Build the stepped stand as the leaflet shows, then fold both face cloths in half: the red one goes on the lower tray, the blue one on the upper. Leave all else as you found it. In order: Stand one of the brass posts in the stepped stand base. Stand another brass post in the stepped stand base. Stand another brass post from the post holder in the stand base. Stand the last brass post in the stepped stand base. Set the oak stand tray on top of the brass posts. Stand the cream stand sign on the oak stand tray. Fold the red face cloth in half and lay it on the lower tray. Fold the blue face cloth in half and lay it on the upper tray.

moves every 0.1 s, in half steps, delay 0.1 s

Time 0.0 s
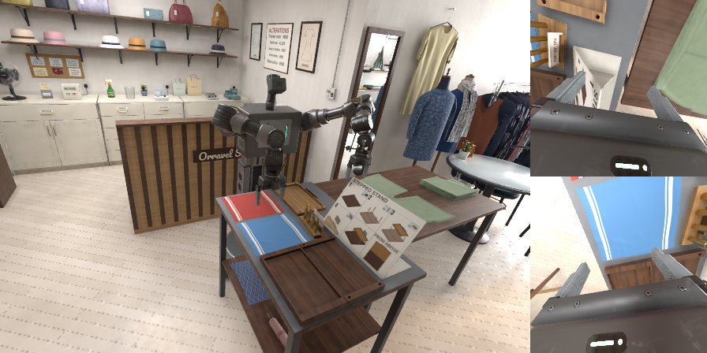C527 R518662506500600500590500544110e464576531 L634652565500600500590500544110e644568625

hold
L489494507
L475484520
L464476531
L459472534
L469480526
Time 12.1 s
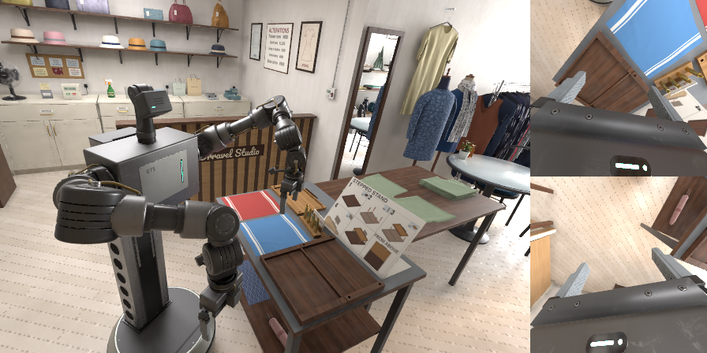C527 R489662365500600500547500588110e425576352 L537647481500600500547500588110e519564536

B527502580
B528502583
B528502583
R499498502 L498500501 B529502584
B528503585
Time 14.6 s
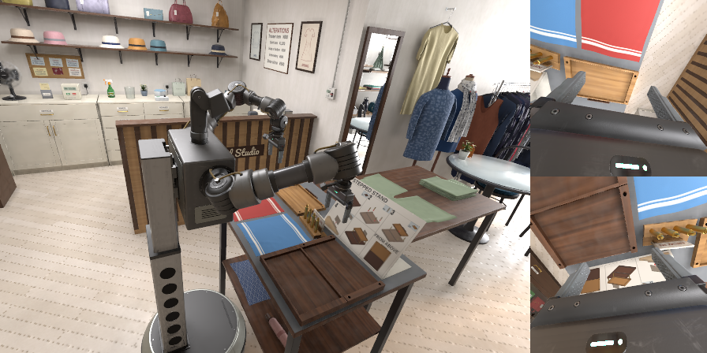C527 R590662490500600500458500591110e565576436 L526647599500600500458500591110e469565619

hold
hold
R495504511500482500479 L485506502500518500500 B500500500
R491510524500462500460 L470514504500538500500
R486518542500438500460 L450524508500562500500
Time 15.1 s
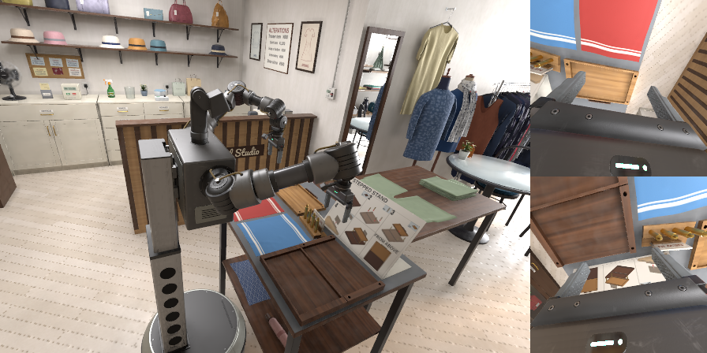C527 R589662491500600500452500588106e565576437 L525648599500600500464500593110e468565619

R482522555500420500460 L437530509500580500500
R478526560500406500463e493498560 L426534510500594500500e448506535
R477526564500402500465e490496564 L422536508500598500500e444508534
R479526563501400498500e487498565 L422536508500600500500e444512534
R479530565500400500500e487504565 L422536508500600500500e444518534
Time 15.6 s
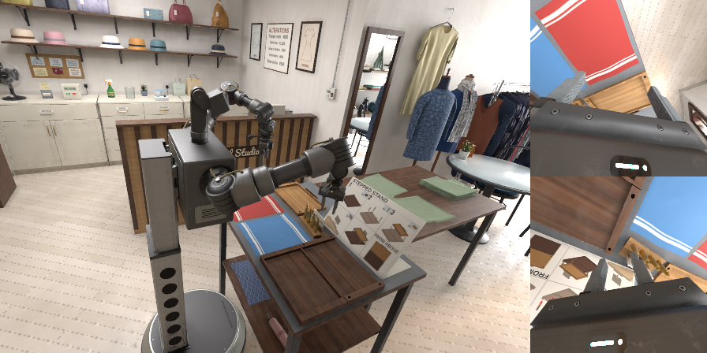C527 R585668505500600500407500537036e563576449 L509655601500600500531500595110e458566627

R480538561500404500500e488512563 L424534509499598502500e449520531
R482548555500414500500e496532555 L429534508499590502500e452520528
R487554538500438500500e503542538 L441528508500574500500
R492550521502466501500e506538521 L459518505500554500500
R498532506 L477508501500530500500
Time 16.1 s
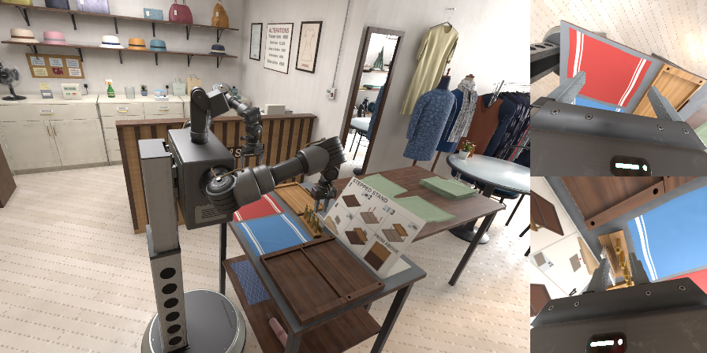C527 R580678517500600499404499471035e562581463 L493663603501600500586500551110e445571634

R500512500
R501500498501500498500
hold
hold
R501520498
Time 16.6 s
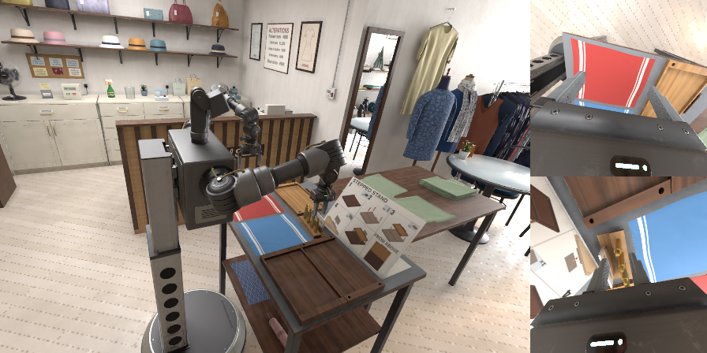C527 R580681517500600500405500468035e562584464 L491664603500600500590500543110e443572635

R503542497500500500495
R503566497
R504576499500500500493
R502574501
R500562500 L500500500500502500500
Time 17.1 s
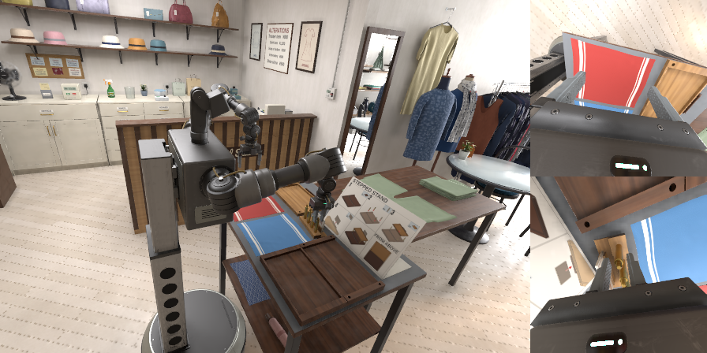C527 R581693517500600500405500468028e564591465 L491664603500600500590500543110e443572635

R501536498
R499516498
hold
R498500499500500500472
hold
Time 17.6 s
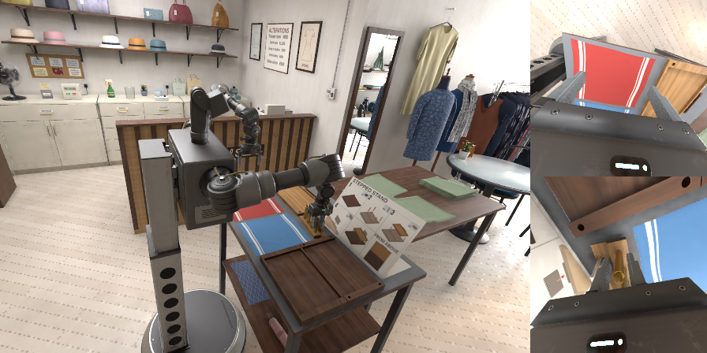C527 R581700517500600500405500468028e565597466 L491664603500600500591500542110e443572635

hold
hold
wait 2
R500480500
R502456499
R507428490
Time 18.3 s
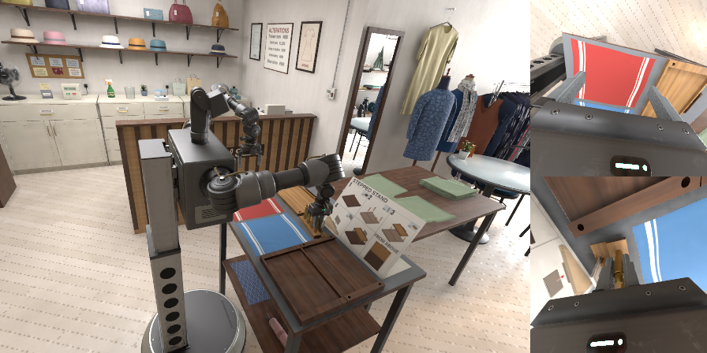C527 R581699517500600500405500468015e564597466 L491664603500600500591500542110e443572635

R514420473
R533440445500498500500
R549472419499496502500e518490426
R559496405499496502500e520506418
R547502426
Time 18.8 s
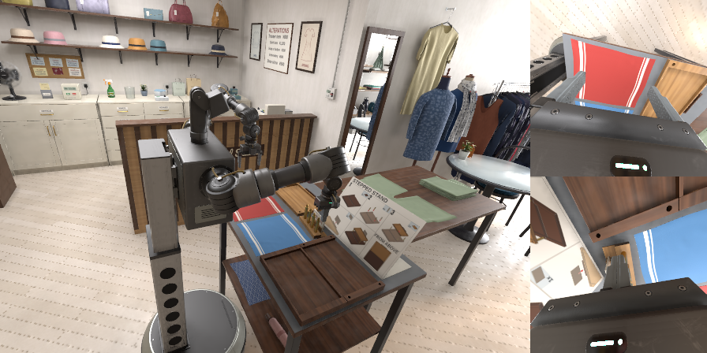C527 R586685508500600500406500467000e566588456 L491664603500600500591500542110e443572635

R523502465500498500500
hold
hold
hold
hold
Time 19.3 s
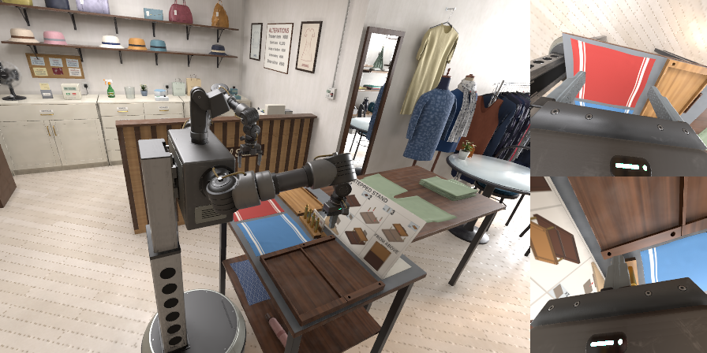C527 R592685499500600500406500465000e568589449 L491664603500600500591500542110e443572635

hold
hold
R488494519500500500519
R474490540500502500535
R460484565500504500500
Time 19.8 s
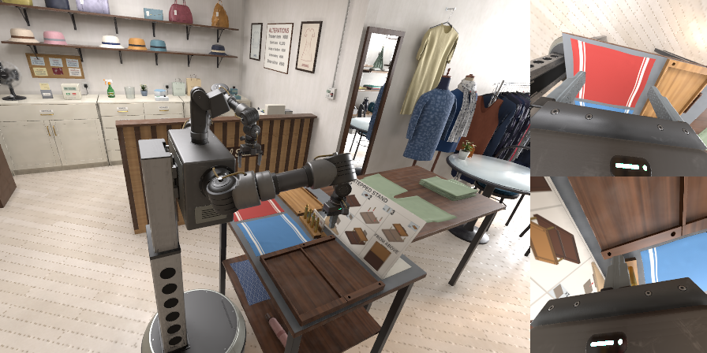C527 R592685500500600500406500465000e567589449 L491664603500600500591500542110e443572635

R452480578
R456482571500504500500
R465486554
R479492529
hold
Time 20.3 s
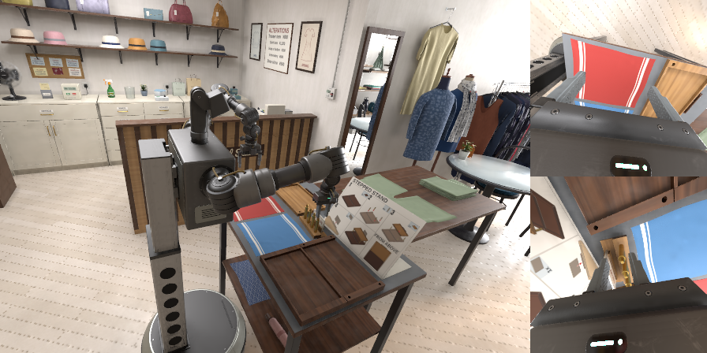C527 R582682515500600500405500468035e564588461 L491664603500600500591500542110e443572635

hold
hold
hold
R499520502
R499542504500500500496
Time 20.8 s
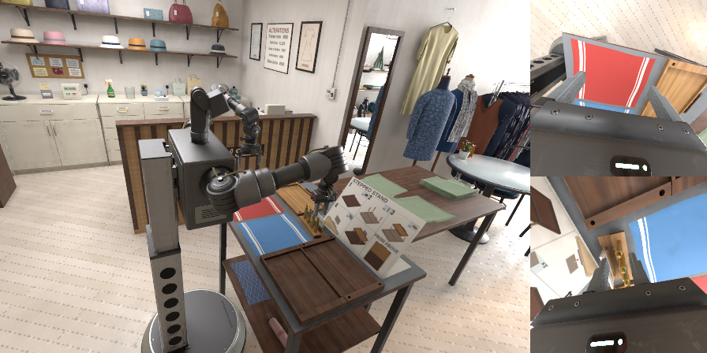C527 R581681516500600500405500468035e564588462 L491664603500600500591500542110e443572635

R498566501e504538514
R499574502500500500493
R500574500
R500562500
R500538500
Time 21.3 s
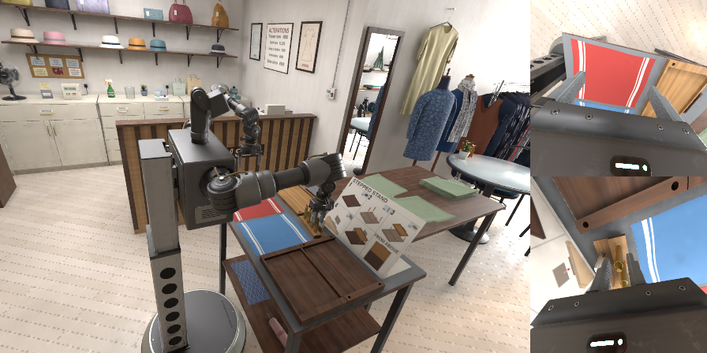C527 R581695517500600500405500468028e565597465 L491664603500600500591500542110e443572635

hold
hold
R498500499500500500472
hold
hold
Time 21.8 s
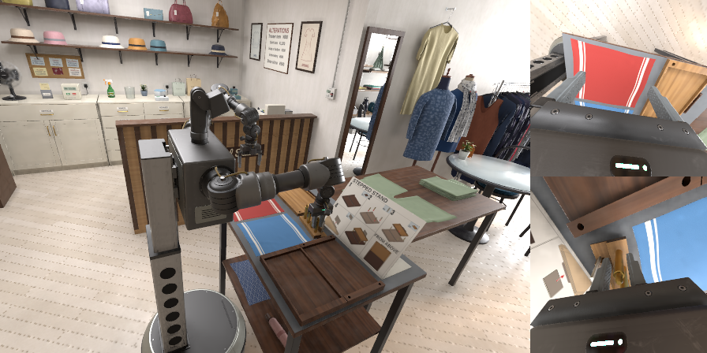C527 R581700517500600500405500468028e565600465 L491664603500600500591500542110e443572635

hold
hold
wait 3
R500478500
R501456496
R508428488
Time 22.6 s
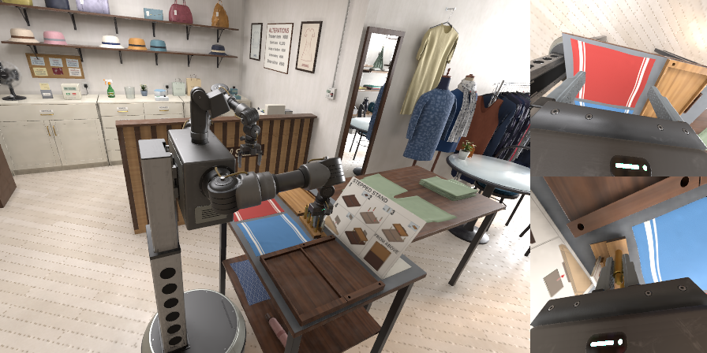C527 R581698517500600500405500468015e565600465 L491664603500600500591500542110e443572635

R516420473
R533438445500498500500e505450449
R548470420500496500500
R560496403500494500500
R562502402
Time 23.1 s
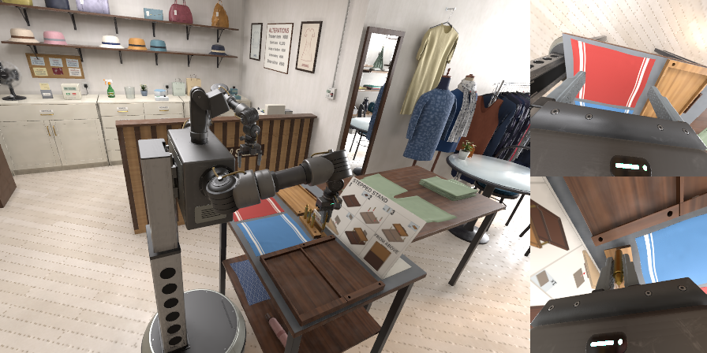C527 R588685506500600500406500466015e566589456 L491664603500600500591500542110e443572635

R563502400500496500500e514512425
R560500403500496500500
R559500400500494500500e508516429
R560500403e506518437
R560502401498496499500
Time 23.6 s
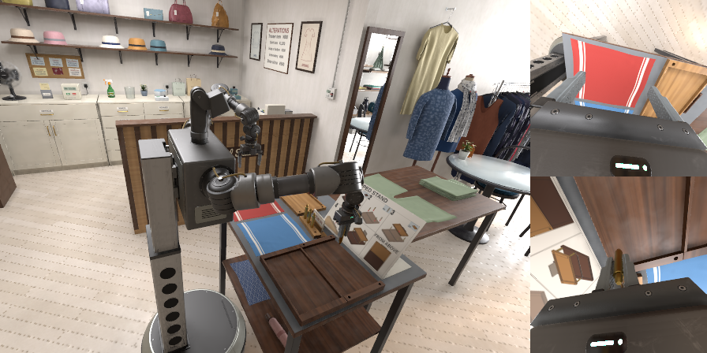C527 R603686483500600500407500463015e569591438 L491664603500600500591500542110e443572635

R560500403498496499500
R560500401498494499500e500518456
R560500401501496498500e501520461
R560502403501496498500
R560500401501496498500
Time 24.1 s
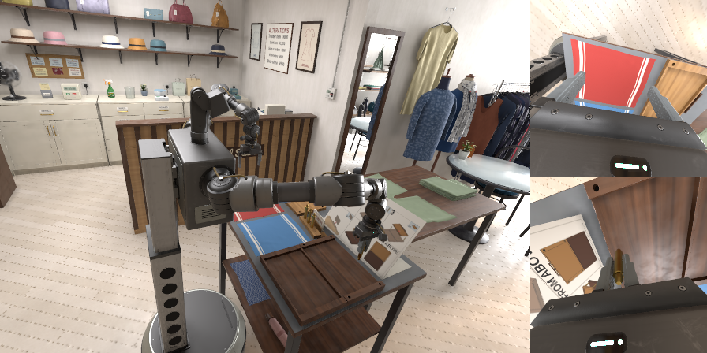C527 R617687460500600500409500459015e570596426 L491664603500600500591500542110e443572635

R559500405500496500500
R555500412498496499500
R544500429498496499500
R532500449
R519498472
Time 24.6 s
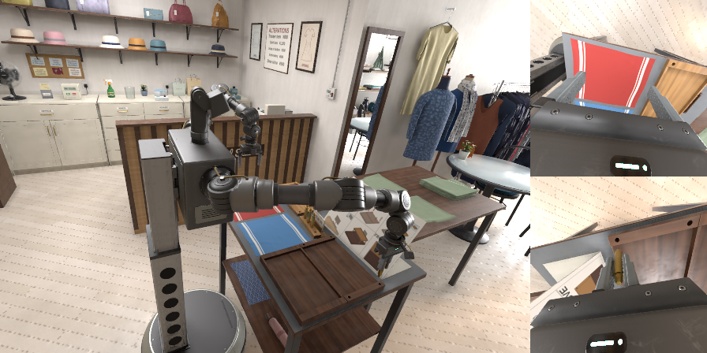C527 R630687439500600500410500456015e571600426 L491664603500600500591500542110e443572635

hold
R501498498
hold
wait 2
R496510501e501514496
R493520502
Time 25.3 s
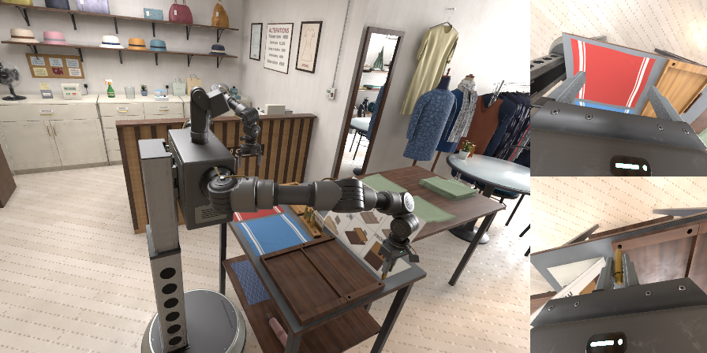C527 R632687437500600500410500456015e571602428 L491664603500600500591500542110e443572635

R493528502
R496528501
R498526501
R499526502
R499524502
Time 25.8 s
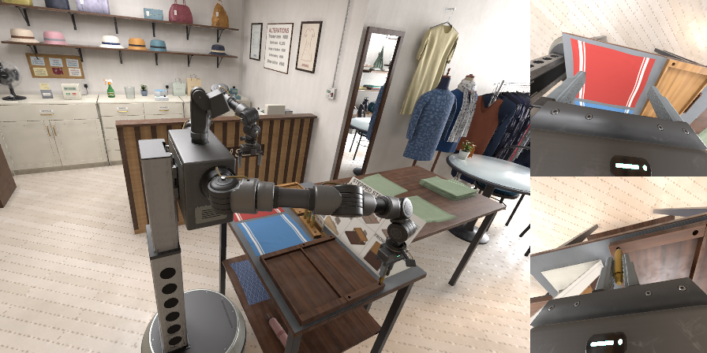C527 R631693437500600500410500456015e571606427 L491664603500600500591500542110e443572635

R500524500
hold
R498506499
hold
hold
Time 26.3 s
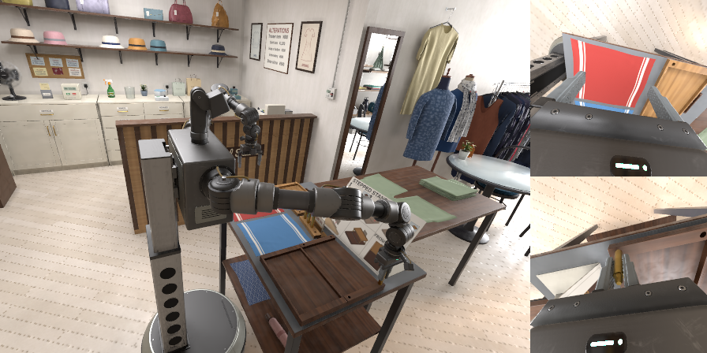C527 R631697437500600500410500456015e571609427 L491664603500600500591500542110e443572635

R500500500500500500500
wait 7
R500498500500500500520
R500500500
hold
hold
